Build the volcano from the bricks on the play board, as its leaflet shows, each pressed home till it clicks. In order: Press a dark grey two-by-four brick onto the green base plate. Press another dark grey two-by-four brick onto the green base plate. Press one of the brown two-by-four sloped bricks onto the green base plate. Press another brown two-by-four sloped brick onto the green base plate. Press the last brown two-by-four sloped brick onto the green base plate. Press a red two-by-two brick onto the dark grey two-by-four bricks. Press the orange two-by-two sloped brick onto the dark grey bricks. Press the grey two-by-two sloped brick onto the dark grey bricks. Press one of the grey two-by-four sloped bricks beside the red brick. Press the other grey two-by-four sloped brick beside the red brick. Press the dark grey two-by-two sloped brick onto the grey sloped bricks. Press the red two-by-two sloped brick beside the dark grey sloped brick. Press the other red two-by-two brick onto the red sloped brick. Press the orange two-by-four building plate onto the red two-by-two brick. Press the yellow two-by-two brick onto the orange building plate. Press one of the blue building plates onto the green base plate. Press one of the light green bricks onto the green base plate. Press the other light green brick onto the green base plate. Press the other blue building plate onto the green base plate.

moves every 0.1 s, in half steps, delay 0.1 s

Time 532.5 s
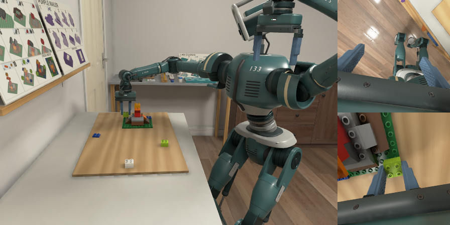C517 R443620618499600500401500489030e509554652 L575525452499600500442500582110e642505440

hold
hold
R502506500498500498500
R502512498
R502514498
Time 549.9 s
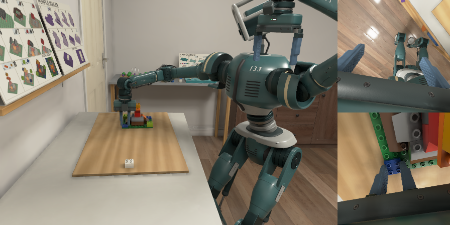C517 R446624587499600500599501511029e499565640 L575525452499600500442500582110e642505440

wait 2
R500496500
R500488500
R500472500
R500456500
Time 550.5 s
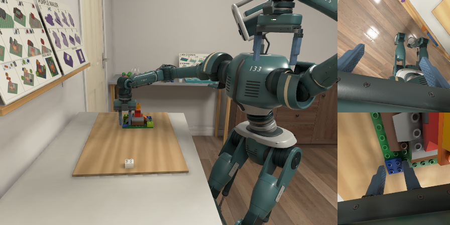C517 R447622587499600500599501511034e499564640 L575525452499600500442500582110e642505440

R504434499
R510416500500500500540
R535406501500500500540
R564406502500500498540
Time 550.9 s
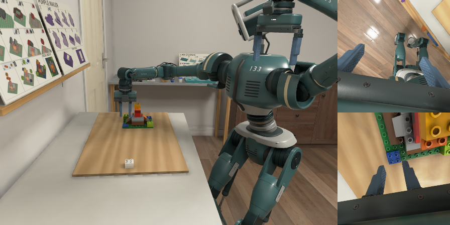C517 R448610587499600500599501511036e499562641 L575525452499600500442500582110e642505440

R596408504500500498540
R617414506500500498540
R622436507500500498540
R611464507499500496538
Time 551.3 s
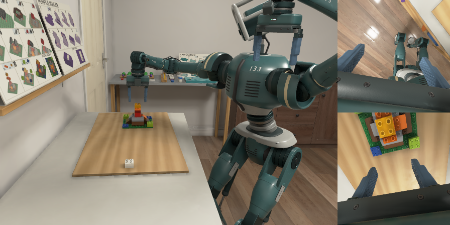C517 R470588588498600500599502511077e508552651 L575525452499600500442500582110e642505440

R582486504
R551496502
R524500499
hold
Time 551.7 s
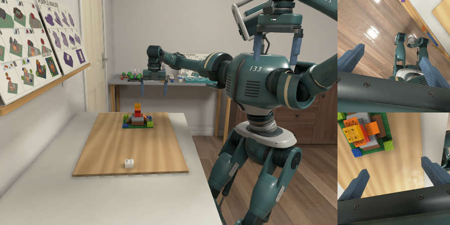C517 R484585589499600501599501511108e513549655 L575525452499600500442500582110e642505440

hold
R500502500
hold
hold
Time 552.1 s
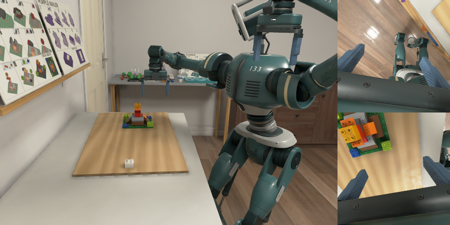C517 R485585589500600500599500511110e513549656 L575525452499600500442500582110e642505440

hold
hold
hold
hold
